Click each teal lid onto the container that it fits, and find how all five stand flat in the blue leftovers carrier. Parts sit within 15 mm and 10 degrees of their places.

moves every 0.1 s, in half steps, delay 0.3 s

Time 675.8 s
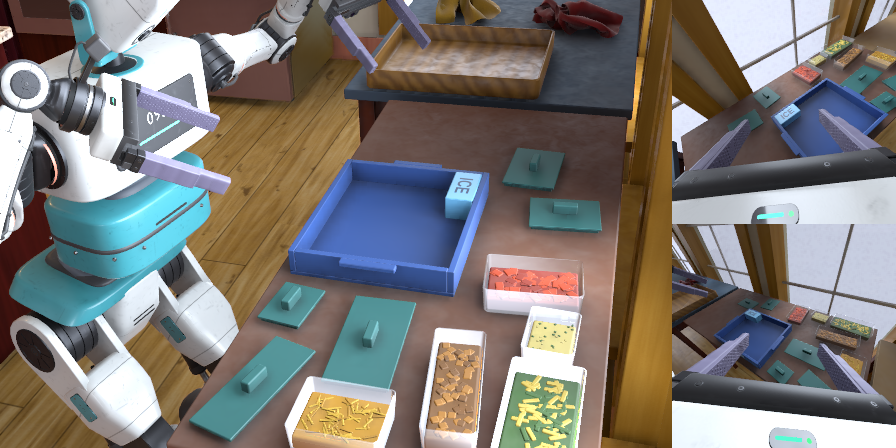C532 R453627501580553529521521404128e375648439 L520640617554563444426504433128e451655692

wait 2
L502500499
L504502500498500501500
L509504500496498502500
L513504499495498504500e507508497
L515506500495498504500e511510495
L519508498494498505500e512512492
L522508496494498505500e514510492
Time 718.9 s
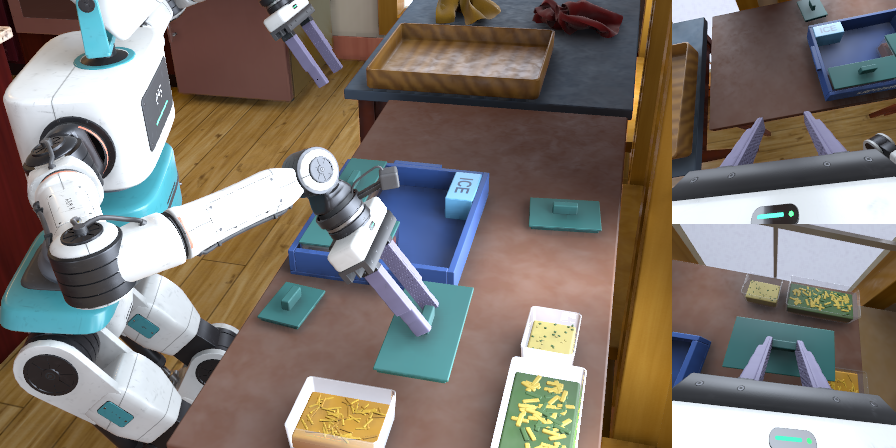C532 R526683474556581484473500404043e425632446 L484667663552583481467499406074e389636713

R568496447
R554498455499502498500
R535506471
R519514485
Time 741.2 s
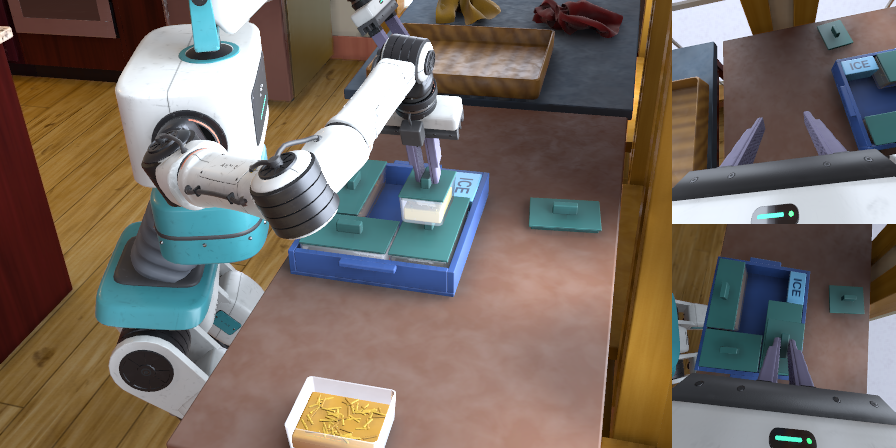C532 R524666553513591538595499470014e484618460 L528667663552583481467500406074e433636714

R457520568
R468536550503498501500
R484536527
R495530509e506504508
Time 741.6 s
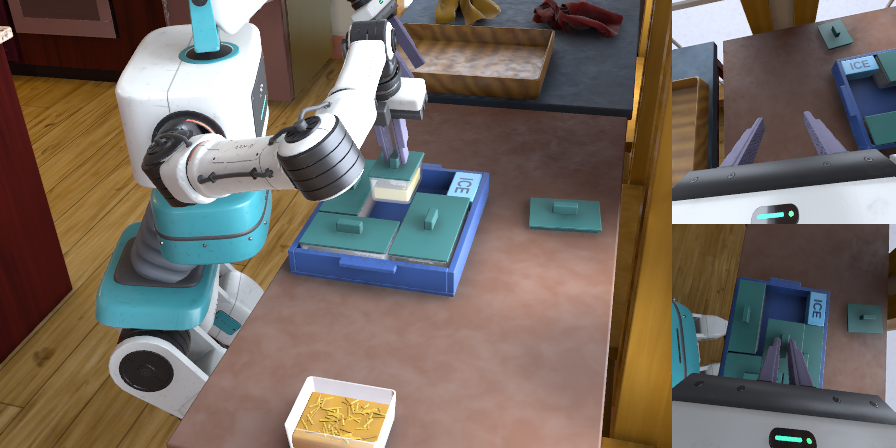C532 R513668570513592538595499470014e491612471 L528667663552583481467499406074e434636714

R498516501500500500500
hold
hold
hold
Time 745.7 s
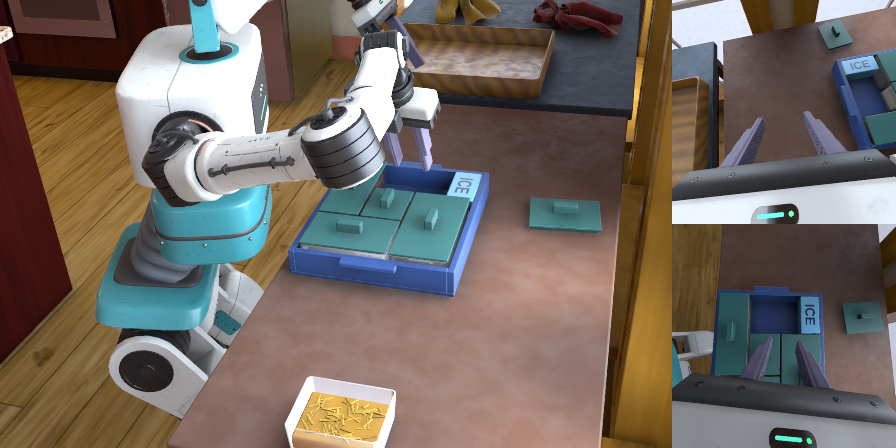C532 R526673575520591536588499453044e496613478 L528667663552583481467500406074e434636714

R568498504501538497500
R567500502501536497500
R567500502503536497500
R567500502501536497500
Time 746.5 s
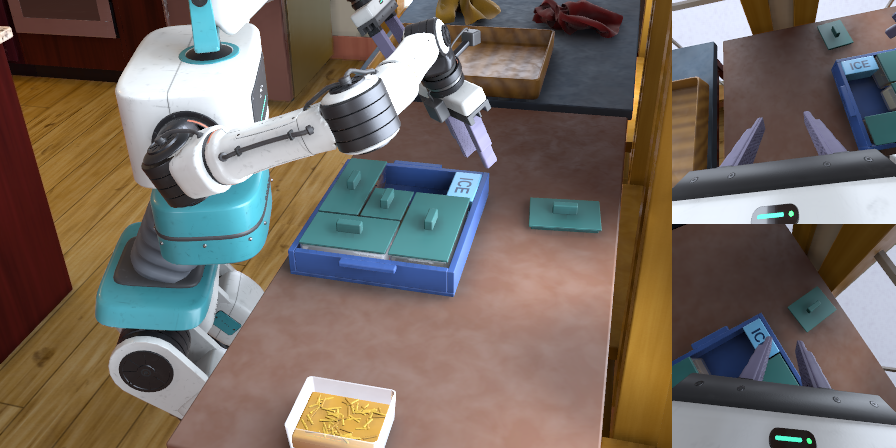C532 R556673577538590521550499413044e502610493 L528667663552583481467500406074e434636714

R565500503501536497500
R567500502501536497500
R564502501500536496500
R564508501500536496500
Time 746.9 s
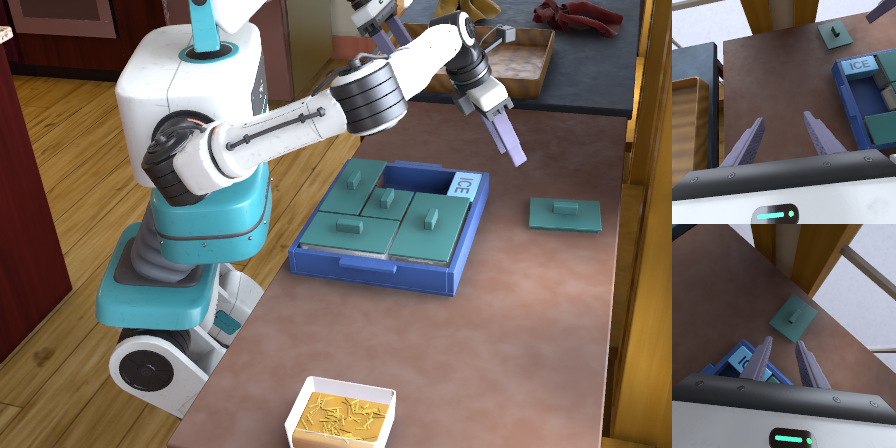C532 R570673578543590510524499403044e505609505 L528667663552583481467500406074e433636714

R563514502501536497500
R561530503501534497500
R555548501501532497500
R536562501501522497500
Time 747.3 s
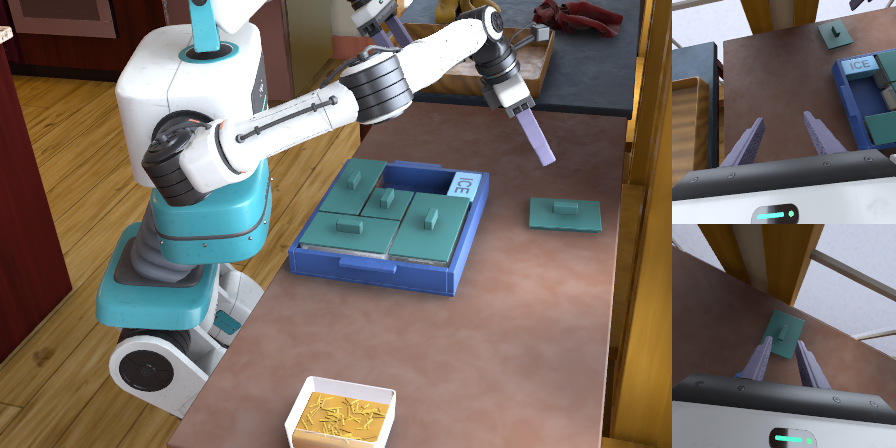C532 R584675578546589498497499400044e508613520 L528667663552583481467500406074e433636714

R518566501
R506554499
R501536502
R500518500
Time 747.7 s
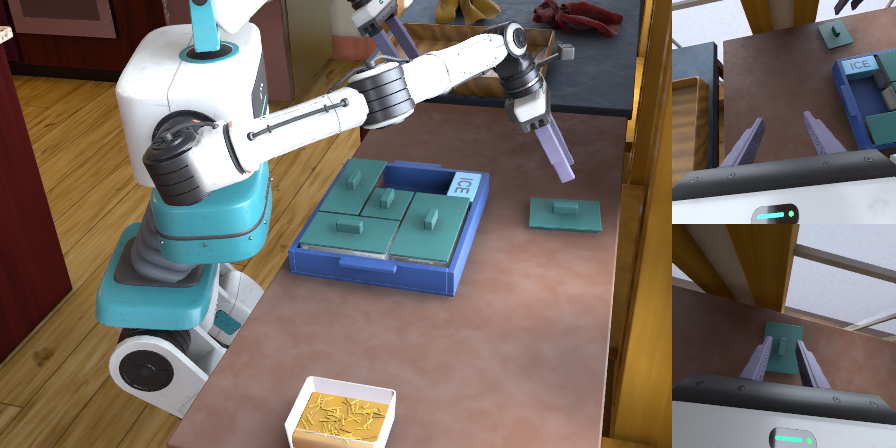C532 R592687578545589491481500402044e509623531 L528667663552583481467500406074e433636714

hold
hold
hold
R500510500
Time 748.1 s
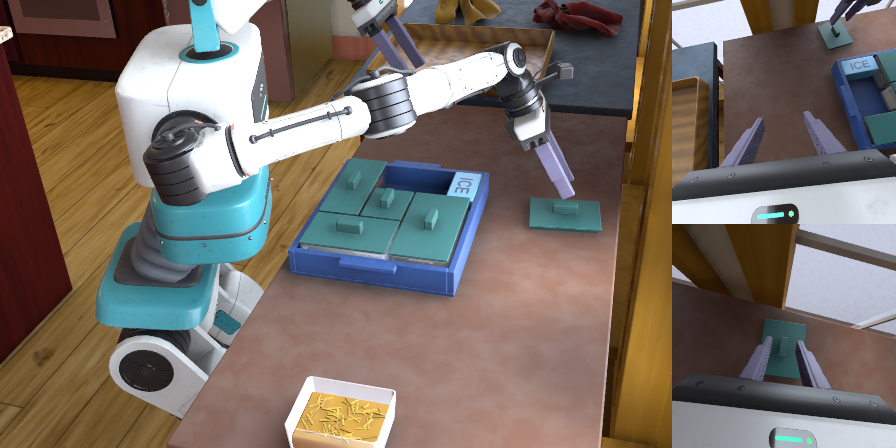C532 R593692578546588491481500402044e510625531 L528667663552583481467499406074e433636714

R500522500
R500536500500502500500
R500542500
R500538500
R500526500
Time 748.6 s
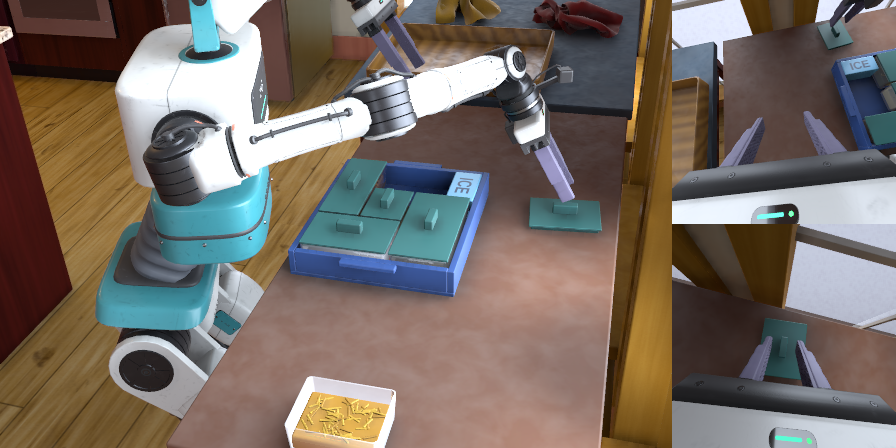C532 R593695578546588491481500402044e510627531 L528667663552583481467499406074e433636714

R498514501
hold
R500500500
hold
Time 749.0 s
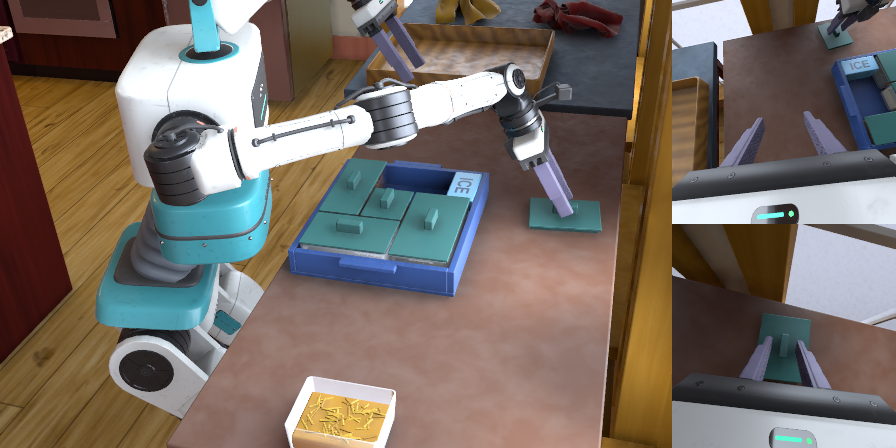C532 R592702578546588491480500402044e510630531 L528667663552583481467499406074e433636714

R500500500500500500460
R500500500500500500460
R500500500500500500460
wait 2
R500500500500500500475
hold
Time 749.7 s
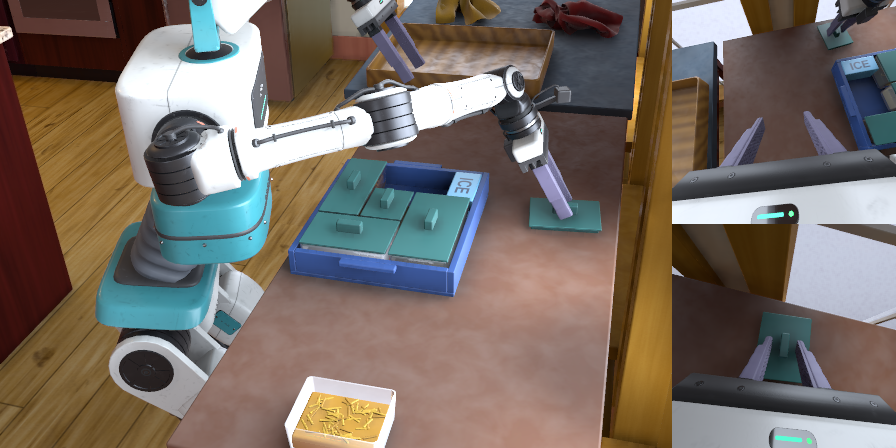C532 R592702578546588491480500402036e510630531 L528667663552583481467499406074e433636714

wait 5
R500486500
R499470498
R495448494
R486434484
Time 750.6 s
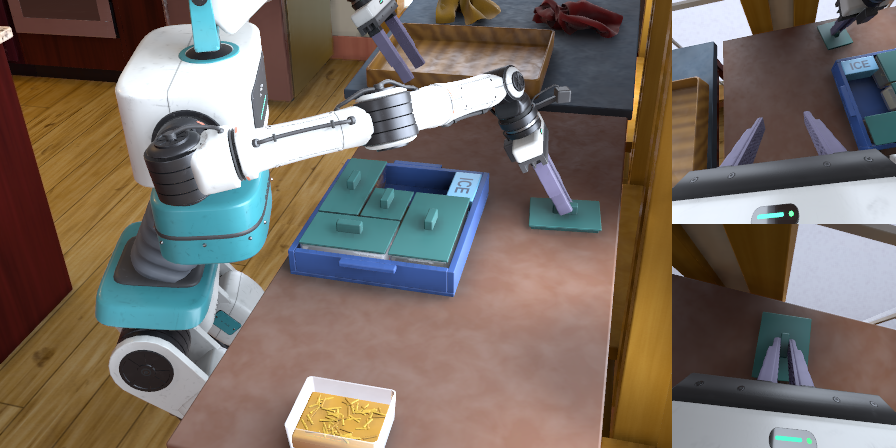C532 R592702578546588491480500402014e510630531 L528667663552583481467499406074e433636714

R473426464
R457430445
R446448430e483440405
R437468421501502502500e476448399
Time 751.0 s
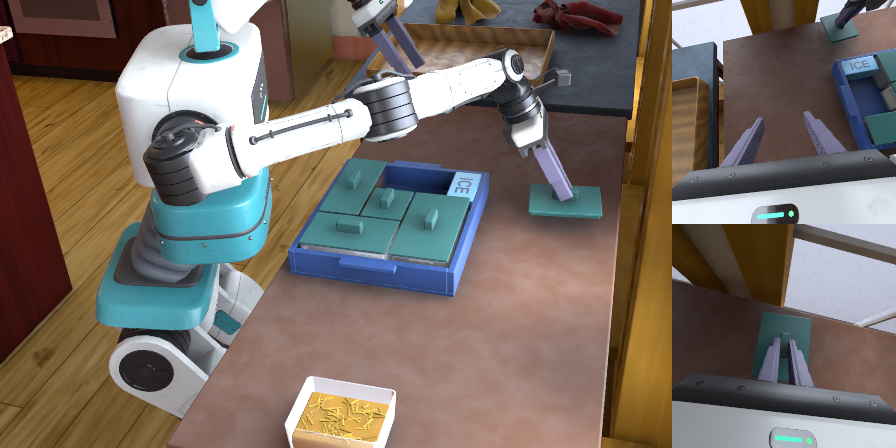C532 R590690576546588491481500402014e510621524 L528667663552583481467499406074e433636714

R432486415
R431496413499502503500
R431500413499504503500
R431502413
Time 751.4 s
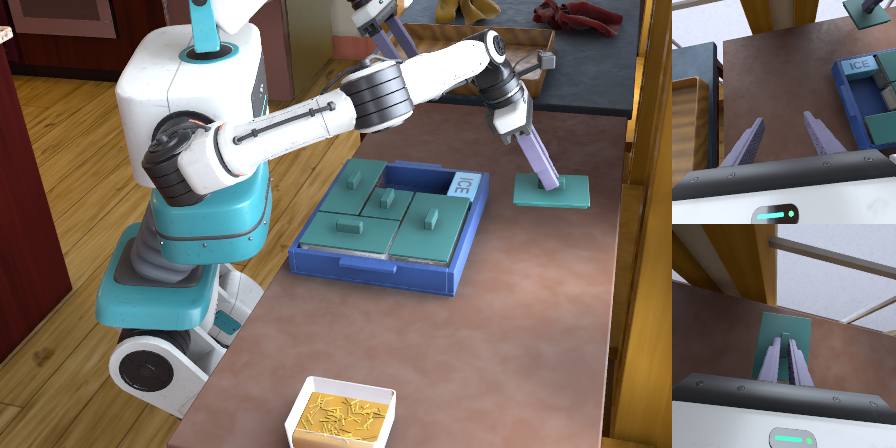C532 R577680558547588491480501402014e505610501 L528667663552583481467499406074e433636714

R431502413
R431502413499502503500e446494415
R431502413499504503500
R431502413
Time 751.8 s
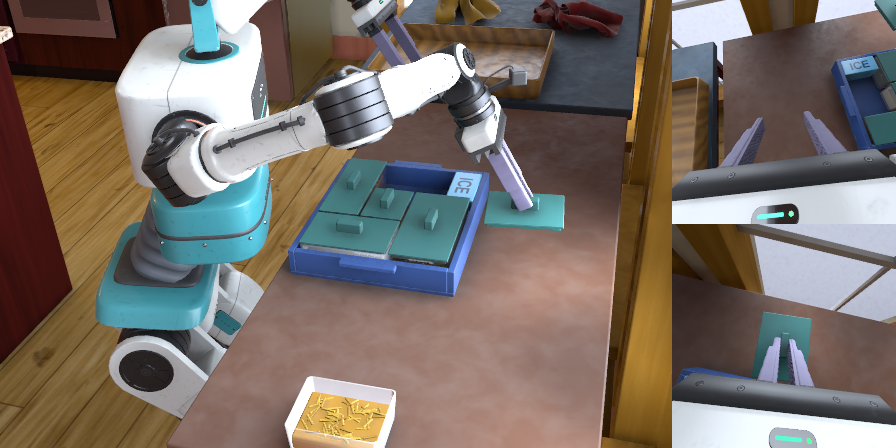C532 R564680542547588491479501402014e496607480 L528667663552583481467499406074e433636714

R430504411
R430504411498504501500
R431502413
R433500412e407540433
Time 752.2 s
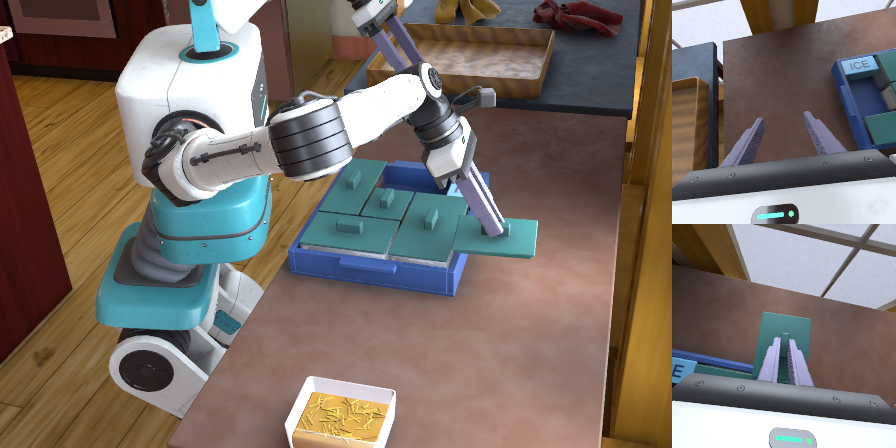C532 R549680523546588490477501403014e481609462 L528667663552583481467499406074e433636714

R432502410499502503500
R431502413499504503500
R431502413
R431500413
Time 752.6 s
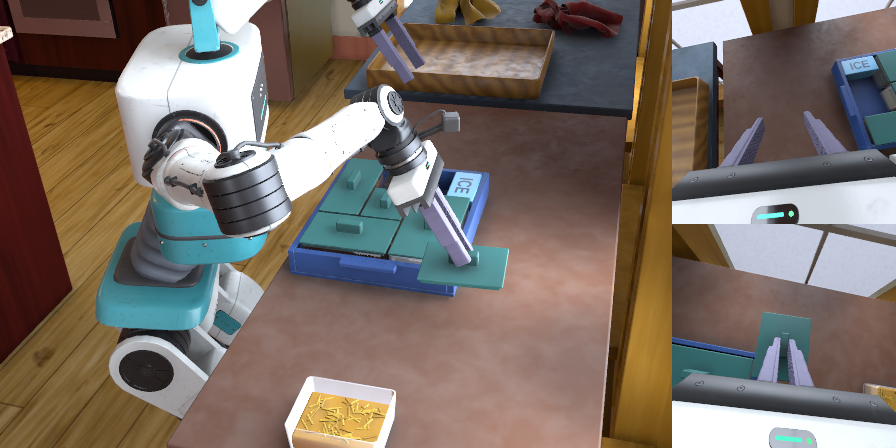C532 R535680504546588489476501403014e461619446 L528667663552583481467499406074e433636714

R431500413498502501500
R433502412498504501500
R433502412e411612517
R432504415e419598529
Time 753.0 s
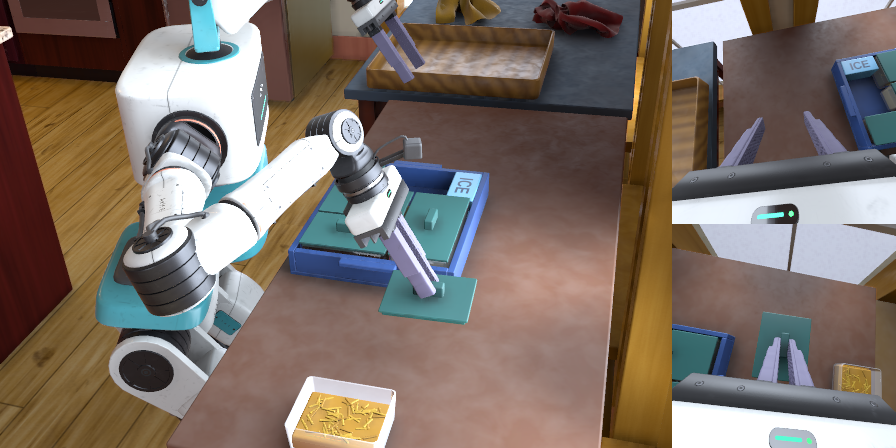C532 R520680485546588489475501403014e437641438 L528667663552583481467499406074e433636714

R439508425499502503500e421566530
R448512436e425532528
R469518457e441510520
R486524480e459496512
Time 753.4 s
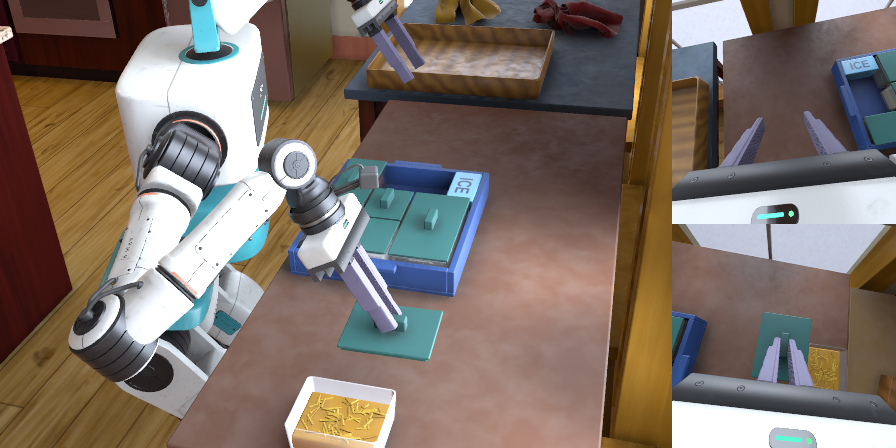C532 R506680467546588488473501404014e418662443 L528667663552583481467499406074e434636714

R497518493e478494506
hold
hold
hold
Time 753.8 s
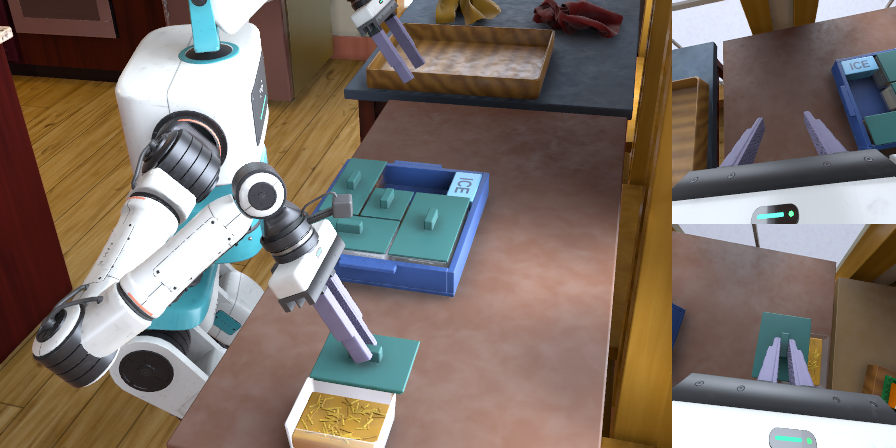C532 R500684460545588487473500404014e409663446 L528667663552583481467499406074e434636714

R491500491
R484500479
R475502465
R468506455
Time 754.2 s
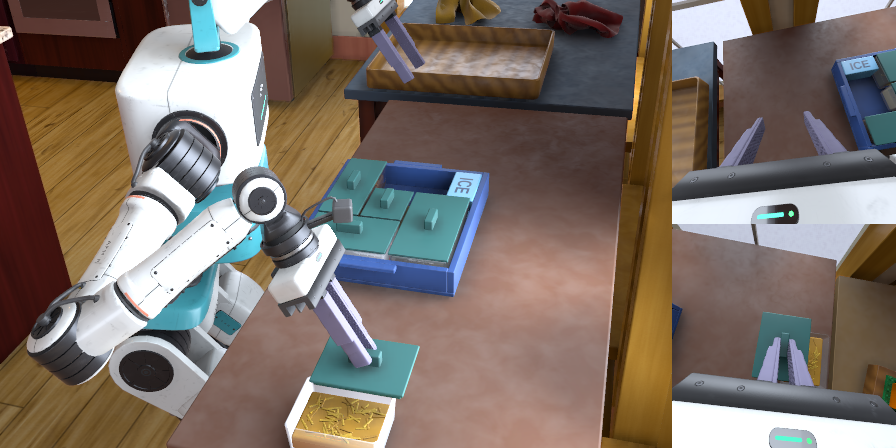C532 R500684459545588487473500404014e408663447 L528667663552583481467499406074e433636714

R467516456e465528529
R472524462e469526529
R486528478e477518522
R495526494e484510514
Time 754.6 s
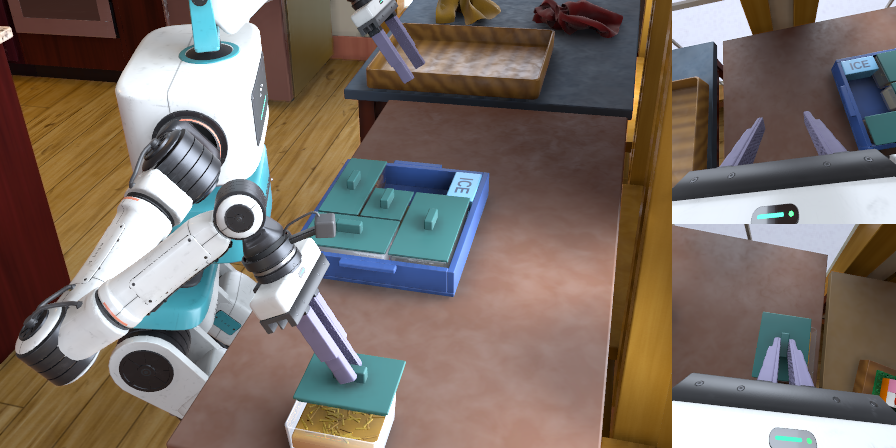C532 R493686450545588488473500404014e401668452 L528667663552583481467499406074e433636714

R498526501e487508510
R498524501e490506511
R498526501
R498532501
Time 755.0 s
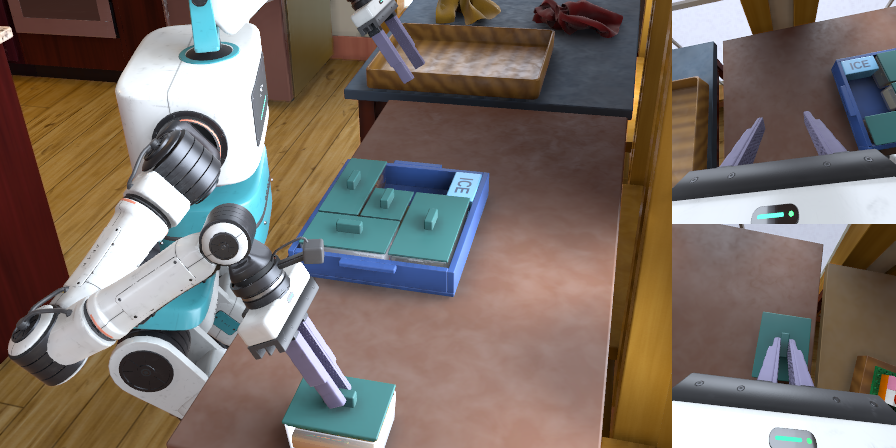C532 R491692448545588487473500404014e397671456 L528667663552583481467499406074e434636714

R498534501
hold
hold
hold
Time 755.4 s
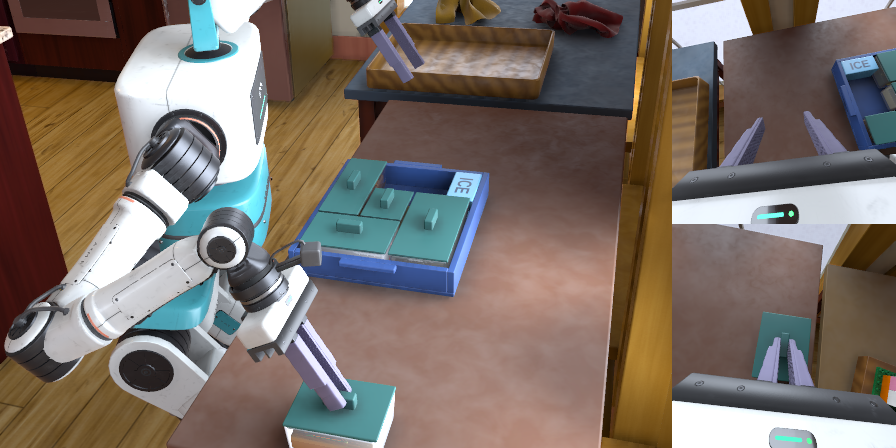C532 R491692448546588486473500404014e396671457 L528667664552583481467499406074e433636714

R498520501
R498504501
R498480501e514494487
R500452504e523476474
R509422511
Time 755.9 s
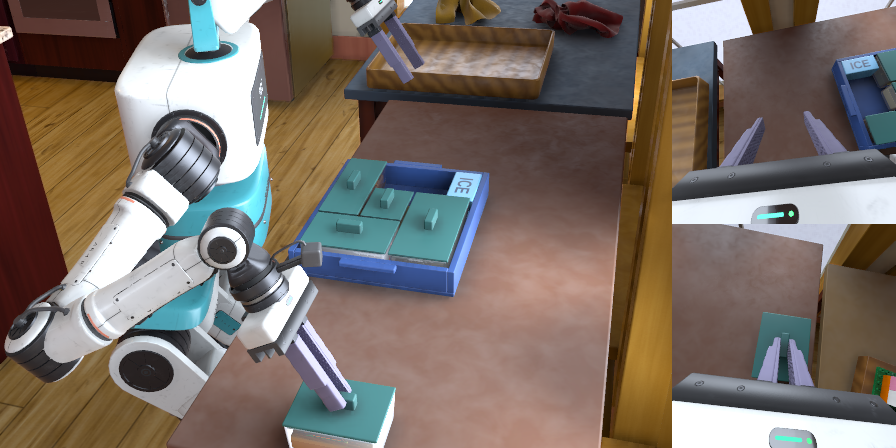C532 R491692448546588486473500404014e396671457 L528667664552583481467499406074e433636714

R517410523
R529412544
R542426562
R553450577e589440459
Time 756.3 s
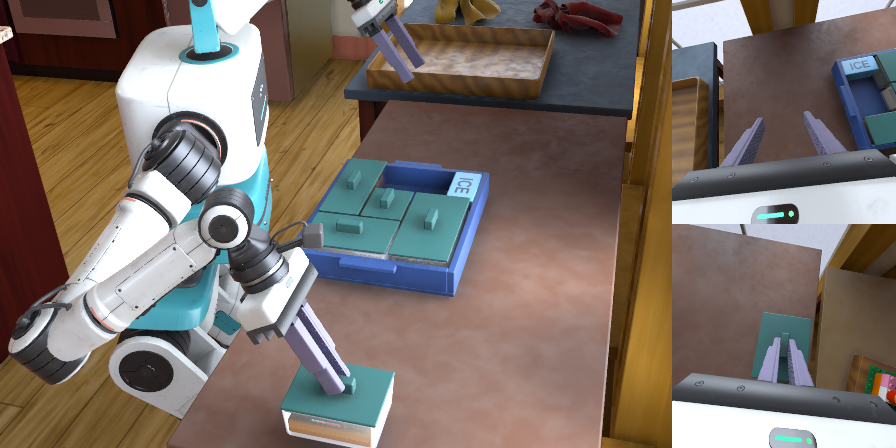C532 R493678450545589487473500404014e404664449 L528667663552583481467500406074e434636714

R559470585
R558484588
R559494590
R561498591501500497500
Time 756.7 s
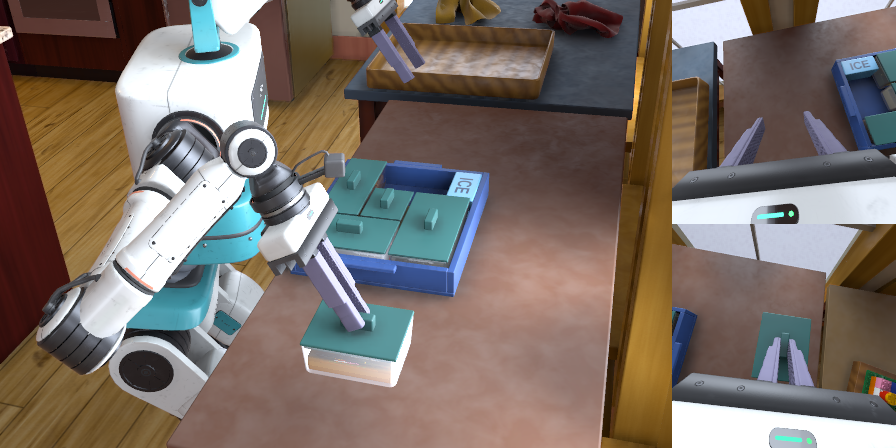C532 R502667464545589487472500404014e423649440 L528667663552583481467500406074e434636714

R561500591
R558500592
R554498594e606436530
R551496596499500498500e605436542
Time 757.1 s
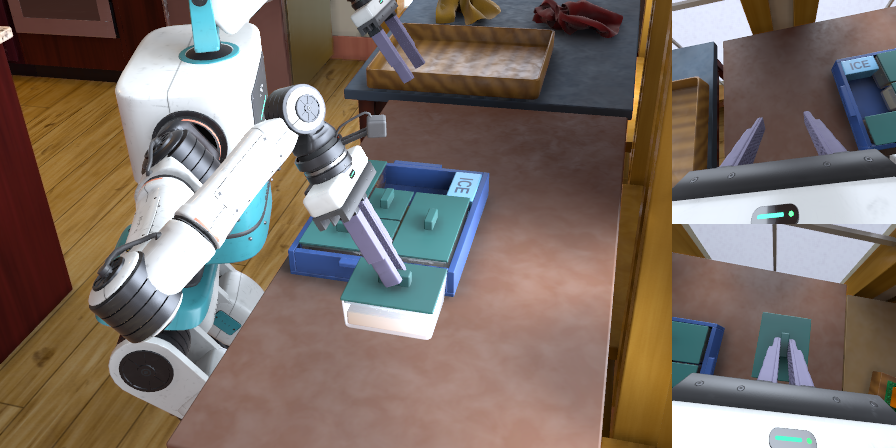C532 R515666483545588487472500404014e444634439 L528667663552583481467500406074e434636714

R547496597499502498500e603440552
R541498600e599450562
R534498603e591456568
R528498604e582458577
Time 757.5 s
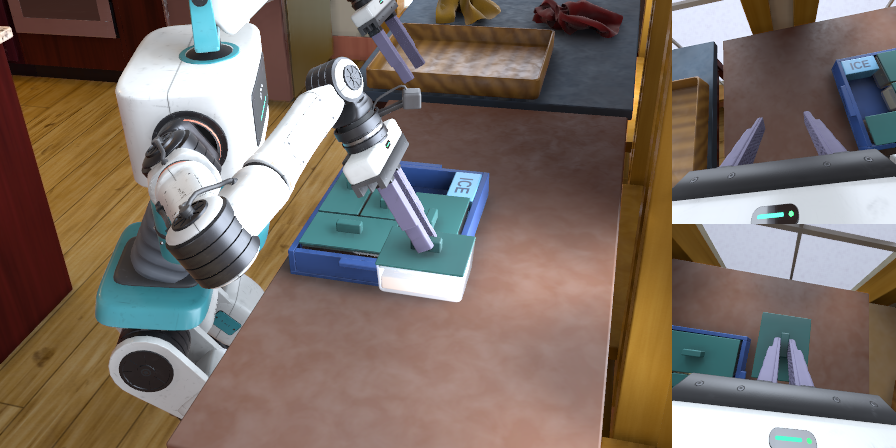C532 R526666504545588486472499404014e468620448 L528667663552583481467500406074e434636714

R522498606e576462584
R514498608e568466590
R507498607
R498498606
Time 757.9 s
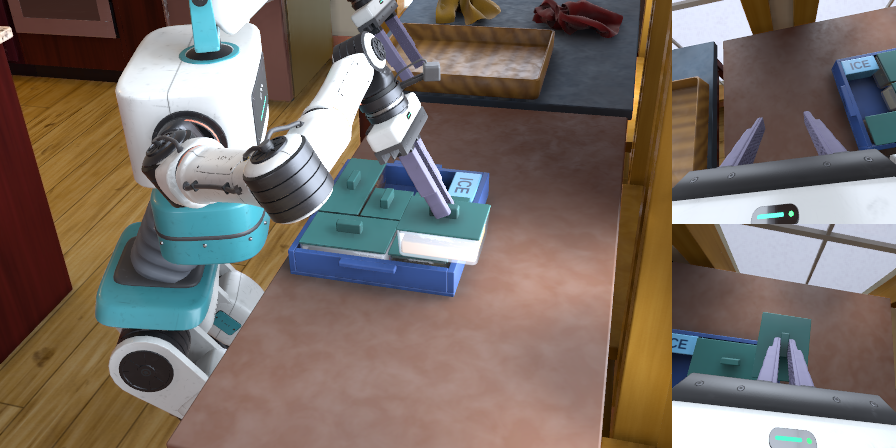C532 R533666526545588486471499404014e487611466 L528667663552583481467500406074e434636714

R492498607
R486498608
R481498608501500497500
R479498607
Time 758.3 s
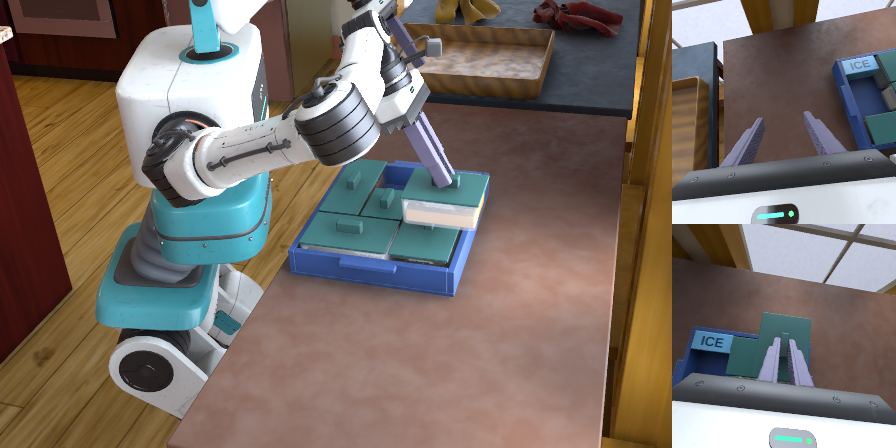C532 R534666550545588485471499404014e498606488 L528667663552583481467500406074e434636714

R478498605
R478498605
R479502602e496492601
R484518584e494500582
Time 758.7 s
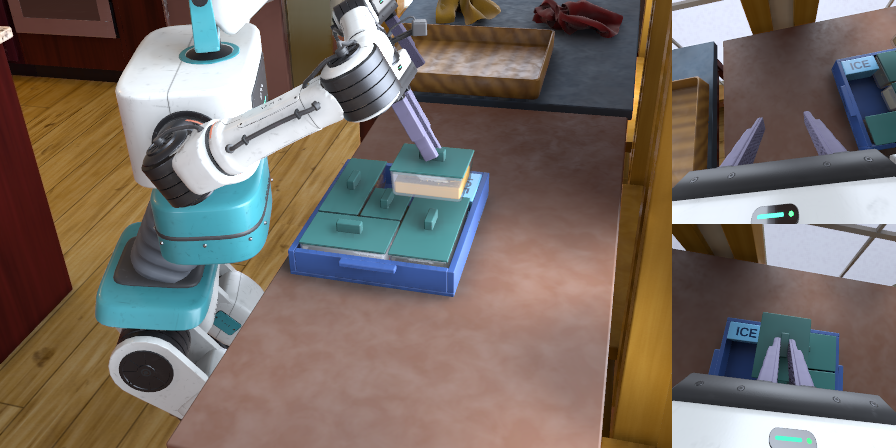C532 R530666573546588485470499404014e503603511 L528667663552583481467500406074e434636714

R488532560
R494536534
R497530512
R499518503500500500500
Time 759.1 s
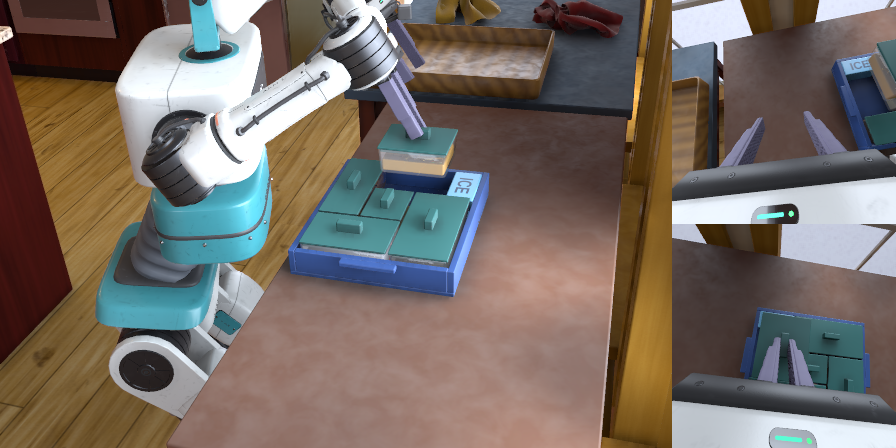C532 R525670594546588485471499404014e502603530 L528667663552583481467499406074e434636714

hold
hold
hold
R501504497
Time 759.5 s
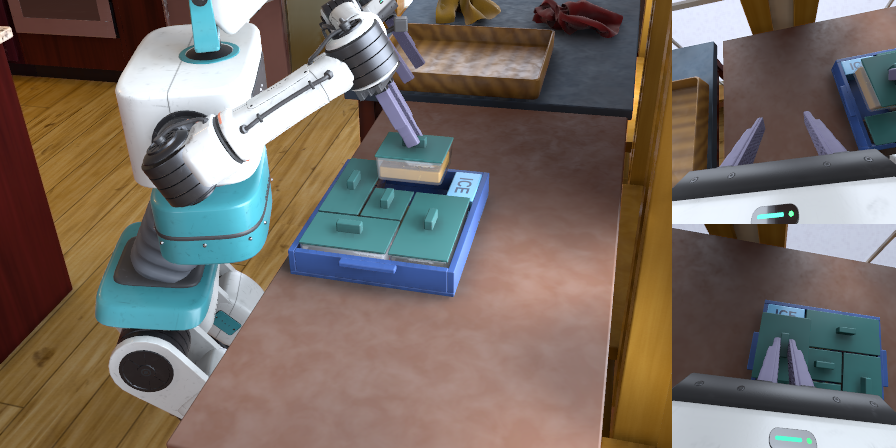C532 R525674596546588486471500404014e502605532 L528667663552583481467499406074e434636714

R501512497
R500518500
R498520501
R498528501
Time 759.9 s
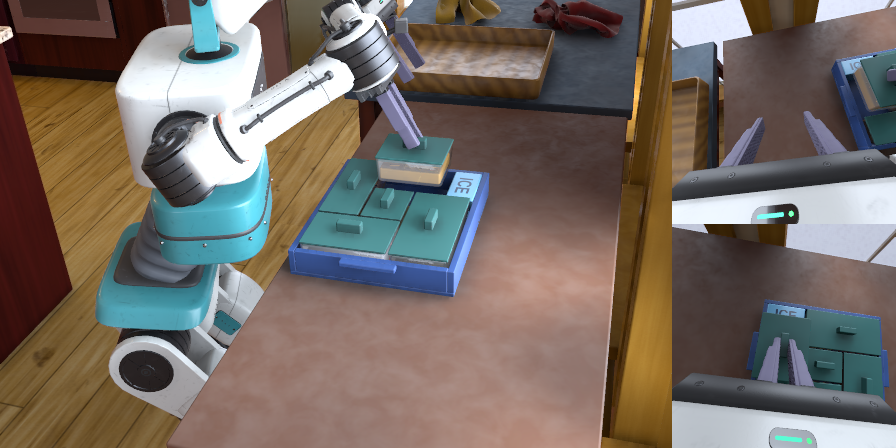C532 R525675596546588486471500404014e503606532 L528667663552583481467499406074e433636714

R500538500
R500544500
R500542500
R499534498
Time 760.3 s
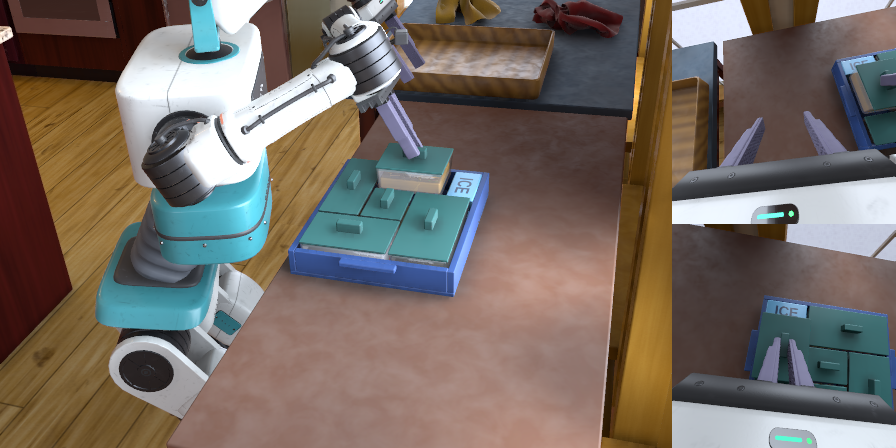C532 R525682596546588485471500404014e504609533 L528667663552583481467499406074e433636714

R498522501
R498512501
hold
hold
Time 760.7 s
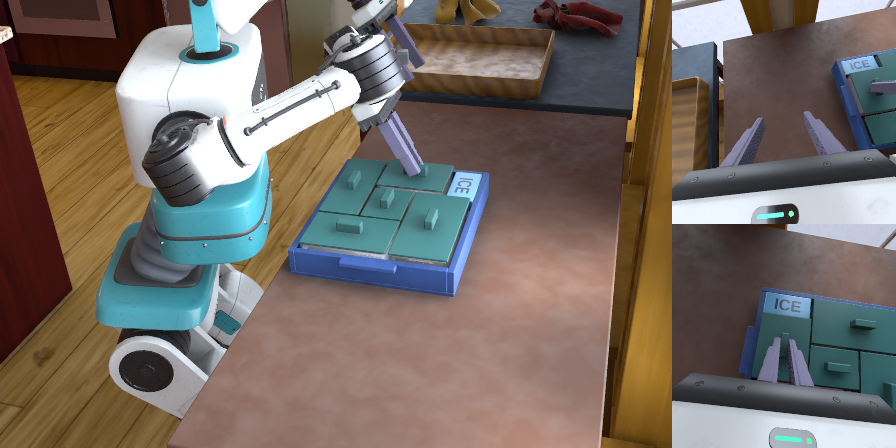C532 R525690596546588486471500404014e505613534 L528667663552583481467499406074e433636714

R500498500
hold
hold
hold
R500500500500500500530
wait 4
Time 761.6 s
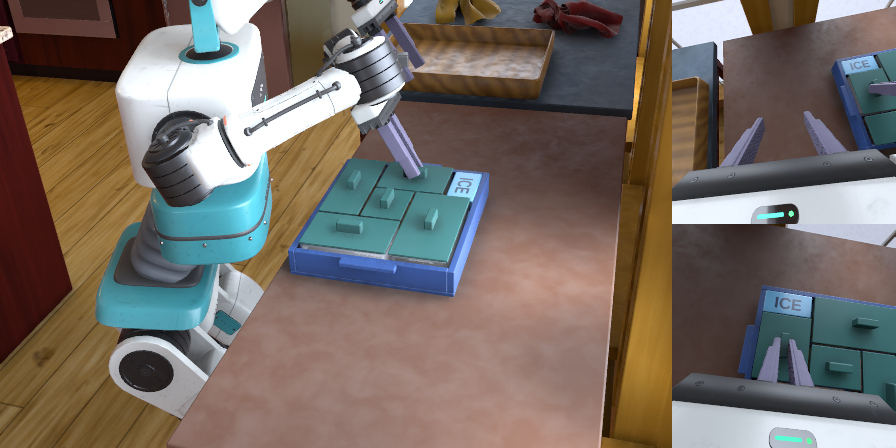C532 R525690596546588486471500404014e505613534 L528667663552583481467499406074e433636714

hold
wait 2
R500488500
R501472497
R500452491
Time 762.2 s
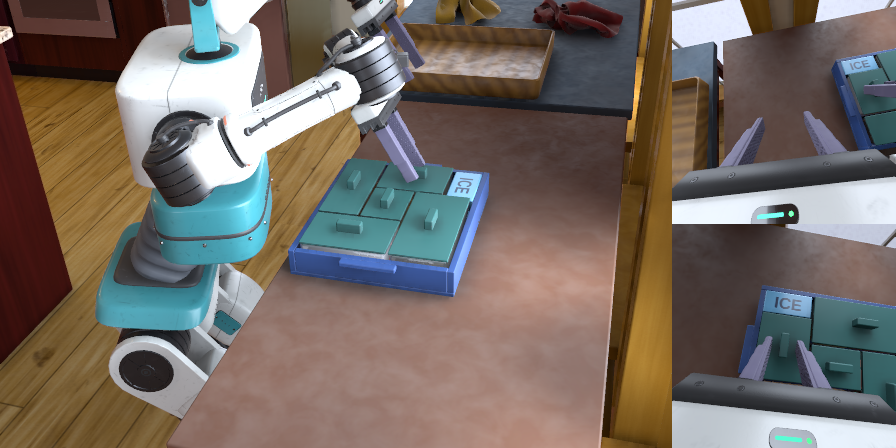C532 R525690596546588486471500404044e505613534 L528667663552583481467499406074e433636714

R502438479
R503430454
R503432430
R502442413
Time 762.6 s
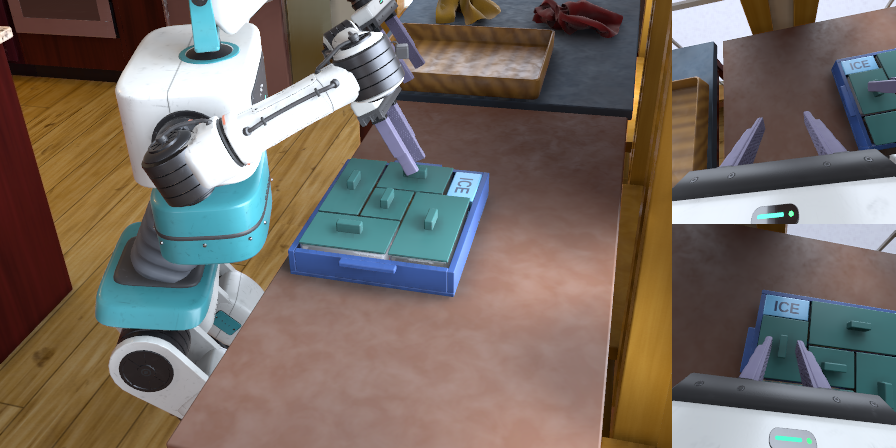C532 R525682595546588486471500404044e504608530 L528667663552583481467499406074e433636714

R504452408
R505464414
R503474426
R502480446
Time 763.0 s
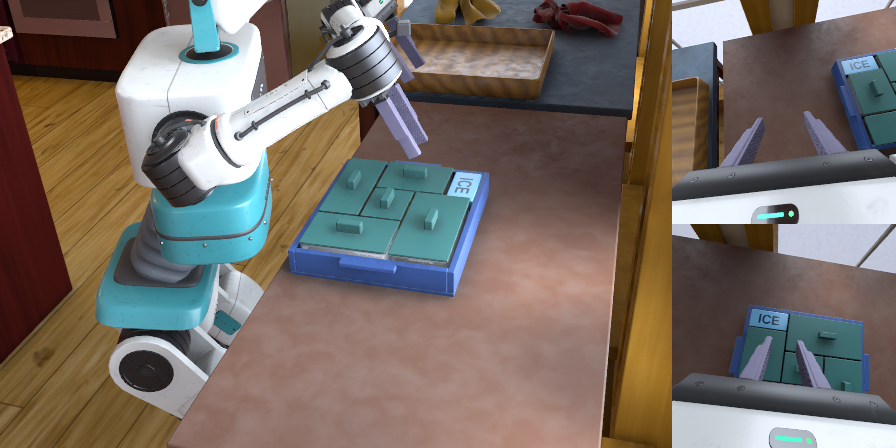C532 R526669579546588486471500404044e502602511 L528667663552583481467499406074e433636714

R501486464
R501494482
hold
hold
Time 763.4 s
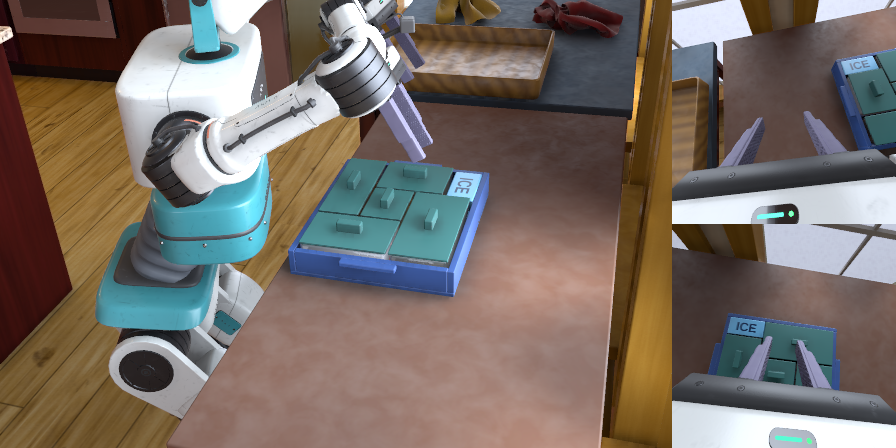C532 R526663565546588486471500404044e500601499 L528667663552583481467499406074e433636714

hold
hold
hold
hold
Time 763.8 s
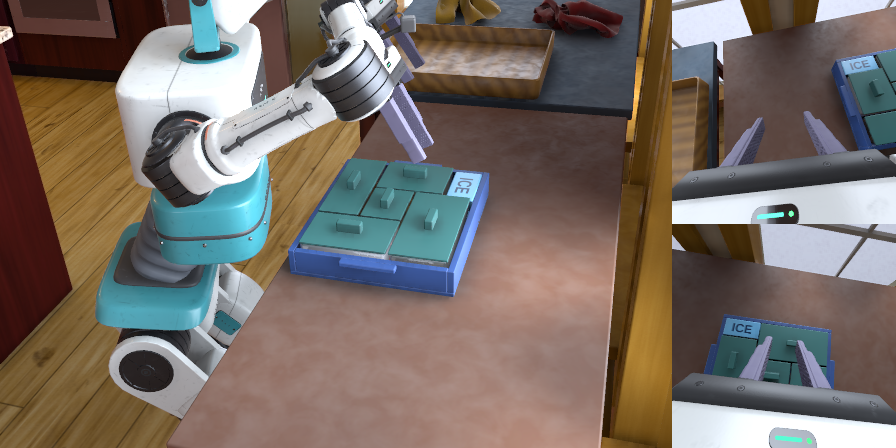C532 R526663564546588486471500404044e500601498 L528667663552583481467499406074e433636714

hold
hold
hold
hold
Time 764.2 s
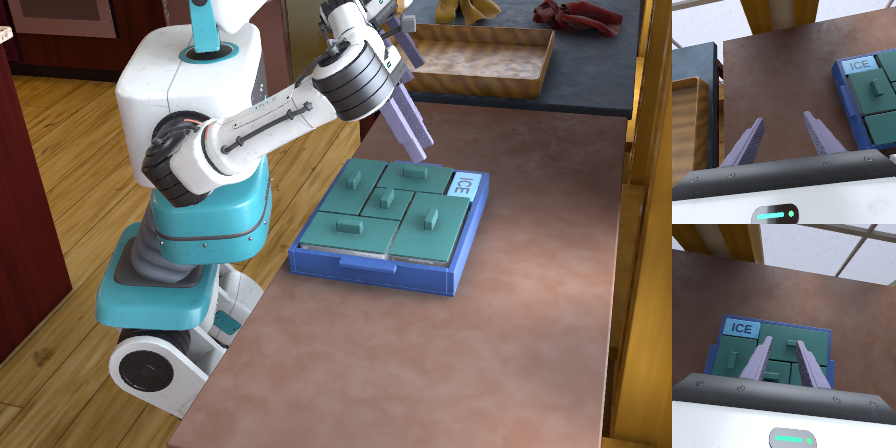C532 R526663564546588486471500404044e500601498 L528667663552583481467499406074e433636714

hold
hold
hold
hold
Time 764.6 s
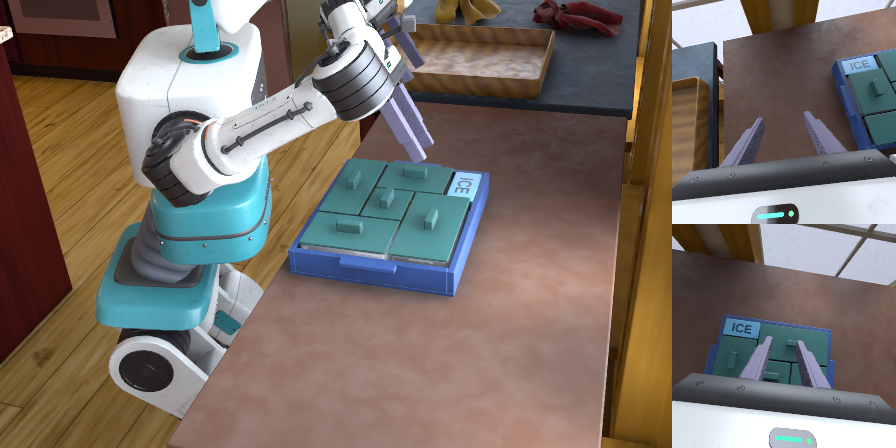C532 R526663564546588486471500404044e500601498 L528667663552583481467499406074e433636714

done
